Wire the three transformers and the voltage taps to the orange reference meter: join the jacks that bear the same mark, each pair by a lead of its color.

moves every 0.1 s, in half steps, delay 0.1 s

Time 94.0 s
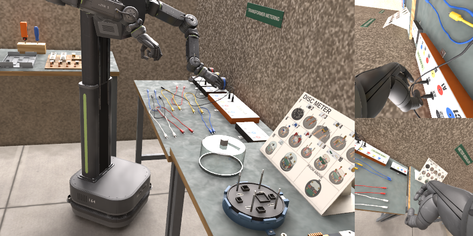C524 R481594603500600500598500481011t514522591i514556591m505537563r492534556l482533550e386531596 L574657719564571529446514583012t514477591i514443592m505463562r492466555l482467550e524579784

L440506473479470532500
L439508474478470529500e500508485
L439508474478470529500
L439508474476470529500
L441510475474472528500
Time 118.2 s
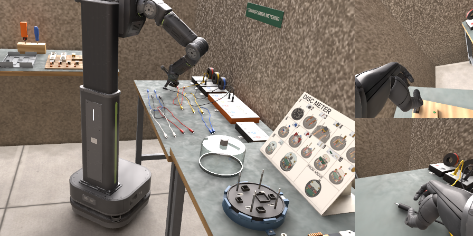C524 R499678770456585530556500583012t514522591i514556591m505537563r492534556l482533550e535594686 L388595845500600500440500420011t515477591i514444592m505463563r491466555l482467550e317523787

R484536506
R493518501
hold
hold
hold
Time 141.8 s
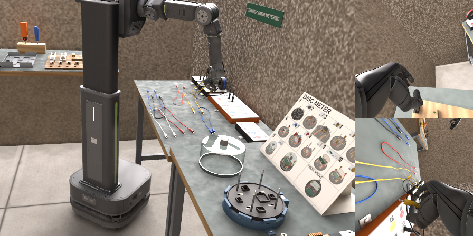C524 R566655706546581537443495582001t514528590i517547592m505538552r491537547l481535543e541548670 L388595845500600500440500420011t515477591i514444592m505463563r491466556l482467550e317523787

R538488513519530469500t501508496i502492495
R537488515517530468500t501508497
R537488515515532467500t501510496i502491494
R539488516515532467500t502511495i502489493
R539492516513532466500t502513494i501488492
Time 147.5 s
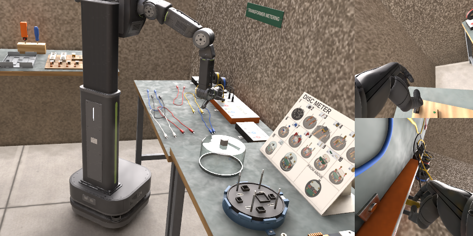C524 R584670712588542520483487598000t512531589i515547591m505538552r491536547l481535543e541579682 L388595845500600500440500420011t515477591i514444592m505463563r491466556l482467550e317522787

R498496499t505518489i504480487m500501499
R500494500t505514493i503484491
R501492498t504509496i502488494
R501492498t503507497i501490495
R499492497t502507497i501492496
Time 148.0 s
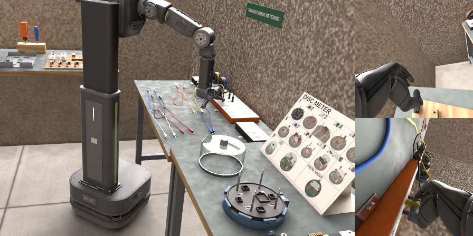C524 R584669712588542520483488598001t513529591i515547593m505538552r492537546l481536542e542578682 L388595845500600500440500420011t515477591i514444592m505463563r491466555l482467550e317522787

Rt502506497i502493496m500499501
Rt501506498i501494497r500500501l501499501
R498494499t501505498m500499502r500499502l501499502
Rm500500502
Rt500505498i501495497m500500503r500499502l501499502
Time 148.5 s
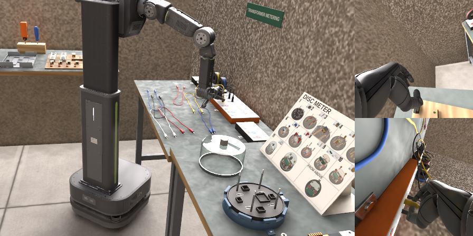C524 R584669712589542520483488598002t515528591i515547593m505537553r492536548l482535543e542578681 L388595845500600500440500420011t515477591i514444592m505463563r491466555l482467550e317522787

Rr500499502
Rt500505498i501495498m500499502l500499502e495500487
Rm500499502r500500502e489502475
Rr500500501e485502469
Re484504468
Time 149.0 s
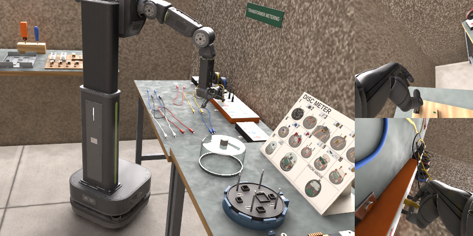C524 R584669712589542520483488598002t515528591i515547593m506536556r492535550l482533546e541578680 L388595845500600500440500420011t515477591i514444592m505463563r491466556l482467550e317522787

Re485504471
Rt499504498m500500501r500500501e483506470
Re481506469
Re476508465
Rl501500501e473510463
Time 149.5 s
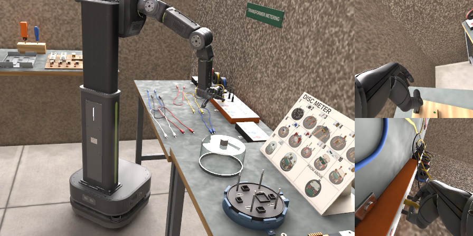C524 R584669712588542520484488598002t514527591i515547593m506536558r492535551l482533546e537578673 L388595845500600500440500420011t515477591i514444592m505463563r491466555l482467550e317522787

Re469514462
Re465516462
Re457520459
Re451524458
Re448530461
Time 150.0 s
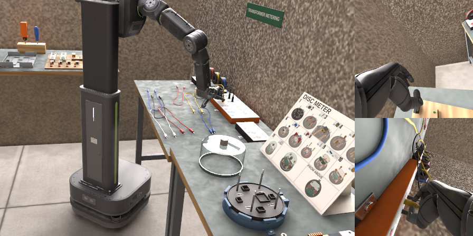C524 R584669712588542520483488598002t514527591i515547593m506536558r492535552l482533547e530581665 L388595845500600500440500420011t515477591i514444592m505463563r491466556l482467550e317522787

Re444532464
Re440538468
Re437540474
Re438542481
Re442540487
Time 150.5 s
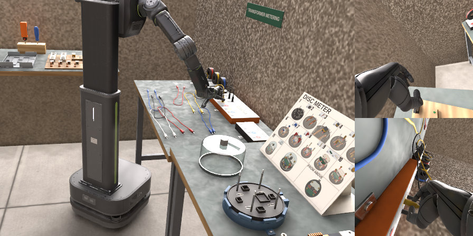C524 R584669712588542520483488598002t514527591i515547593m506536558r492535552l482533547e518588657 L388595845500600500440500420011t515477591i514444592m505463563r491466556l482467550e317522787

Re443542494
R495496498t501504498i501496497r500499500e450534495
R483492494t500501499i500501498m500500502r500499501l500500501e457518489
R467480491t500497500i499507499m500500504r500499503l500499502
R451458487t500495500i499508499m500500504r500499503l500499502
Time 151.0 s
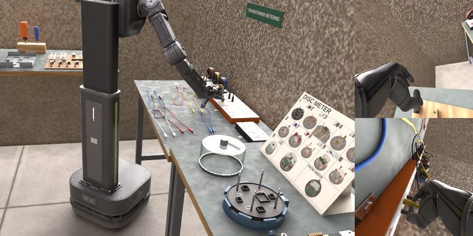C524 R583668712589542520484488598002t515527591i516549592m506536559r492534552l482533547e506596655 L388595845500600500440500420011t515477591i514444592m505463563r491466555l482467550e317522787

R443442494500504504500t500495500m500500502r500500502
R442436511499514513500m500500501r500500501l500500501
R446444526497522521500r500500501
R454462538496530527500l500500501
R462482544497532530500
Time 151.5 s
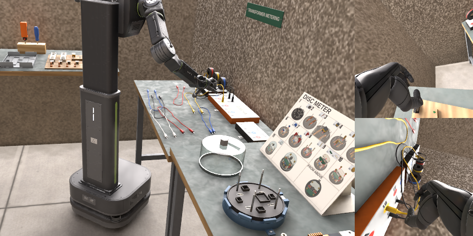C524 R572657713586550511493489599011t515523591i515556592m506536562r492534555l482532549e492592647 L388595845500600500440500420011t515477591i514444592m505463563r491466556l482467550e317522787

R469496549499534530500
R471502548501534531500
R471504548503534532500
R472504547506534531500
R472506547507534532500e446568605
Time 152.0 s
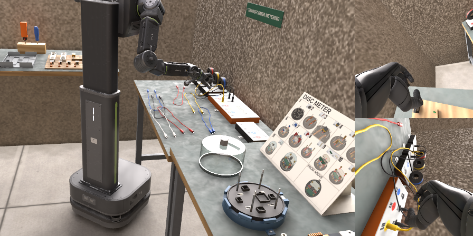C524 R565657722573568491521490597011t515522591i515556592m506536562r492534556l482532550e471610660 L388595845500600500440500420011t515477591i514444592m505463563r491466556l482467550e317522787

R473506545507534532500e464550589
R473506545510534531500e481536570
R474506543511536529500e492526556
R474508543514536528500e501522547
R475508541514536528500e506518540
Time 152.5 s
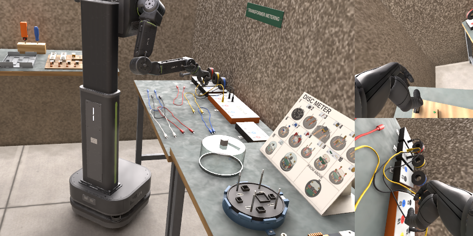C524 R558658732552583480547491588011t515522591i515556592m506536562r492534556l482532550e464621678 L388595845500600500440500420011t515477591i514444592m505463563r491466555l482467550e317522787

R475506541516534527500e509514533
R475506541517534525500e512512527
R475508541519534526500e514510522
R475508539520534524500e515508520
R475508539521534523500e515506516
